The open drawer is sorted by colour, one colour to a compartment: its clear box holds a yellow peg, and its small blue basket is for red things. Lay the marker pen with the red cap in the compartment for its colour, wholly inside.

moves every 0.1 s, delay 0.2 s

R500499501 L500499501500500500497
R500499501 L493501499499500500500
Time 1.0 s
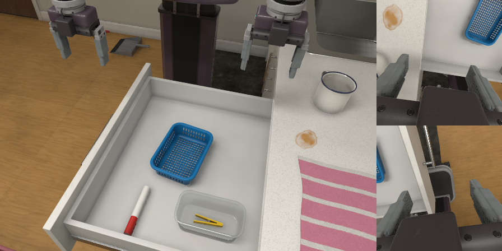C547 R434608406500600500404500527094e439501455 L543596382500600500404500527094e538493434

L483503495498500501495
L471507489497500501500
L461511484495500501494
L455514482494500502500
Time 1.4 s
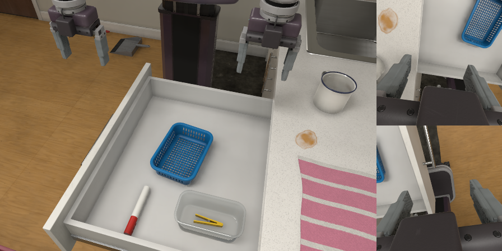C547 R435608406500600500404500527094e439501455 L538598380499600498404500527086e537493433

L453515481494500502495
L454517481494501502500
L455519481494501502494
L456522482493500503500
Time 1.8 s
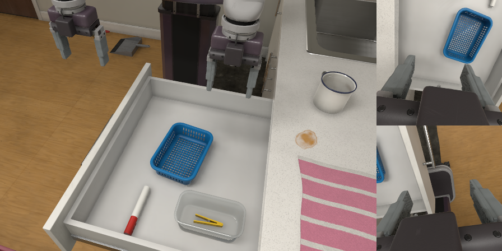C547 R434608406500600500404500527094e439501455 L519604372498600491404501527075e528499428

L457524482493500503495
L458526483494500502500
L459528484494500502494
L461530484493501503500
